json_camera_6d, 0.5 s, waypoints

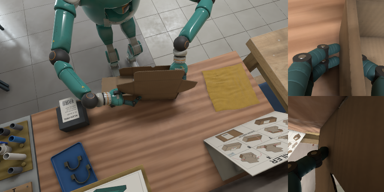R -31 -7 866, 88 -12 46, -36 -80 48, 0, tips 0 -19 143, 12 -1 143, -12 -7 142. L 174 -36 921, -1 90 43, -100 1 -3, 7, tips 0 23 145, 12 -1 145, -12 0 144. Base. Camera 1646, 1 -36 -93
{"right": {"position": [-0.031, -0.007, 0.866], "rotation": [-0.313, 0.587, 0.747, -0.362, -0.801, 0.478], "gripper": 0.000, "thumb": [0.000, -0.019, 0.143], "index": [0.012, -0.001, 0.143], "middle": [-0.012, -0.007, 0.142]}, "left": {"position": [0.174, -0.036, 0.921], "rotation": [0.033, 0.434, -0.900, -0.999, 0.008, -0.032], "gripper": 0.007, "thumb": [0.000, 0.023, 0.145], "index": [0.012, -0.001, 0.145], "middle": [-0.012, 0.000, 0.144]}, "base": [0.000, 0.000, 0.000]}

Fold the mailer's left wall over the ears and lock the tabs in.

{"right": {"position": [-0.031, -0.004, 0.884], "rotation": [-0.333, 0.576, 0.746, -0.378, -0.807, 0.454], "gripper": 0.000, "thumb": [0.000, 0.005, 0.132], "index": [0.012, -0.014, 0.136], "middle": [-0.012, -0.017, 0.135]}, "left": {"position": [0.171, -0.030, 0.932], "rotation": [0.032, 0.402, -0.915, -0.999, 0.033, -0.020], "gripper": 0.007, "thumb": [0.000, 0.022, 0.145], "index": [0.012, -0.002, 0.145], "middle": [-0.012, -0.001, 0.145]}, "base": [0.000, 0.000, 0.000]}
